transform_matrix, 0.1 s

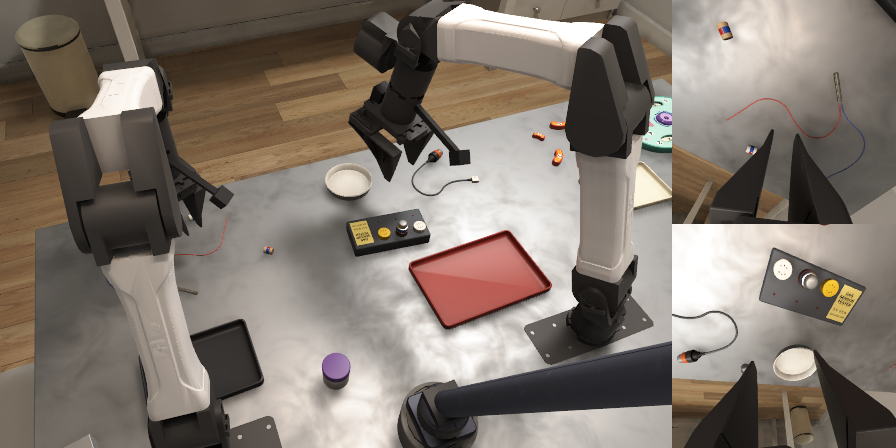R 382 -113 110, 14 15 -98, -43 90 7, 61. L 407 243 72, -2 1 -100, -43 90 2, 22. Camera -174 213 719, 60 -23 -77, -34 -94 1
right matrix: -0.890 -0.435 0.137 0.382 -0.416 0.898 0.147 -0.113 -0.187 0.074 -0.980 0.110; gripper: 0.061
left matrix: -0.902 -0.431 -0.021 0.407 -0.431 0.902 0.008 0.243 0.016 0.016 -1.000 0.072; gripper: 0.022

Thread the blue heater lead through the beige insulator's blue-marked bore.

right matrix: -0.834 -0.526 0.164 0.379 -0.500 0.848 0.176 -0.071 -0.232 0.065 -0.971 0.105; gripper: 0.053
left matrix: -0.953 -0.302 -0.022 0.423 -0.303 0.953 0.006 0.280 0.020 0.012 -1.000 0.072; gripper: 0.023
